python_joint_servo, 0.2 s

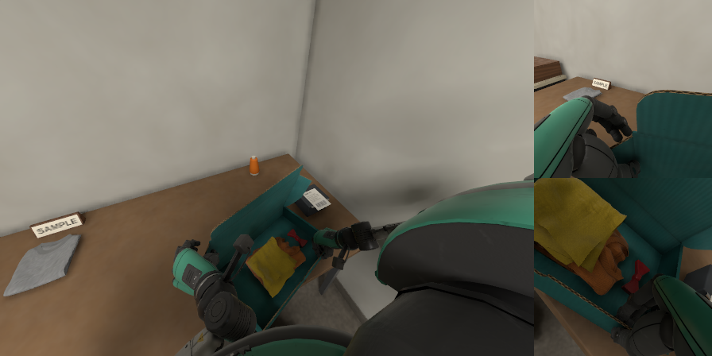R joints 24 88 -81 116 13 -19 61, 263 -347 48, -12 -5 -99, 94 33 -13, 0, tips 15 39 124, 20 52 125, 4 53 125, -12 52 122, -28 50 109. L joints 13 20 -72 126 -48 -105 117, 346 13 246, 63 -21 -75, -59 -76 -27, 31, tips 16 -24 124, 23 -69 125, 6 -70 125, -10 -41 66, -22 -39 60. Torso joints 421. Base. Head -26 41. Camera 78 -37 689, 67 -33 -66, -43 -90 0
right.servo_j([0.419, 1.534, -1.422, 2.019, 0.223, -0.336, 1.066])
right.gripper.move(0.000)
right.move_thumb(0.015, 0.039, 0.124)
right.move_index(0.020, 0.052, 0.125)
right.move_middle(0.004, 0.053, 0.125)
right.move_ring(-0.012, 0.052, 0.122)
right.move_little(-0.028, 0.050, 0.109)
left.servo_j([0.233, 0.350, -1.257, 2.195, -0.833, -1.833, 2.049])
left.gripper.move(0.031)
left.move_thumb(0.016, -0.024, 0.124)
left.move_index(0.023, -0.069, 0.125)
left.move_middle(0.006, -0.070, 0.125)
left.move_ring(-0.010, -0.041, 0.066)
left.move_little(-0.022, -0.039, 0.060)
torso.move(0.421)
base.move(0.000, 0.000, 0.000)
head.move(-0.449, 0.719)

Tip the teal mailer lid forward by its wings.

right.servo_j([0.419, 1.536, -1.421, 2.022, 0.221, -0.338, 1.071])
right.move_thumb(0.017, 0.058, 0.116)
right.move_index(0.020, 0.043, 0.121)
right.move_middle(0.005, 0.048, 0.122)
right.move_ring(-0.013, 0.049, 0.120)
right.move_little(-0.028, 0.049, 0.109)
left.servo_j([0.194, 0.332, -1.231, 2.224, -0.872, -1.830, 1.999])
left.gripper.move(0.029)
left.move_thumb(0.016, -0.025, 0.124)
left.move_index(0.024, -0.070, 0.126)
left.move_ring(-0.009, -0.041, 0.066)
left.move_little(-0.021, -0.039, 0.060)
